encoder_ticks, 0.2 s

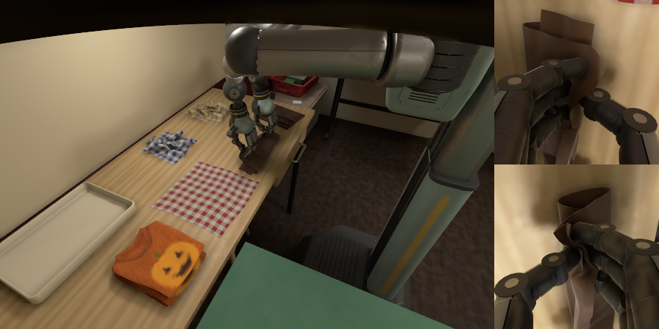R joints 93 10 -121 82 -63 16 -15, 502 -58 833, -18 0 -98, -98 3 18, 0, tips 0 -5 143, 23 5 145, 0 12 147, -23 5 144. L joints 89 17 -115 81 -70 12 -28, 516 103 836, -18 1 -98, 98 -4 -18, 0, tips 0 5 143, 23 -2 145, 0 -11 148, -23 -3 145. Torso joints 765. Base. Camera 173 842 1446, 32 -70 -64, -91 -42 1
3102,2161,668,2985,1334,2229,1875,0,0,-5,143,23,5,145,0,12,147,-23,5,144,3063,2237,741,2967,1253,2188,1731,0,0,5,143,23,-2,145,0,-11,148,-23,-3,145,765,0,0,2048

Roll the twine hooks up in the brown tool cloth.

3092,2144,659,2934,1330,2268,1845,0,0,0,140,23,6,145,0,5,144,-23,4,144,3055,2216,732,2916,1249,2217,1703,0,0,-1,140,23,-3,145,0,-3,144,-23,-3,145,765,0,0,2048
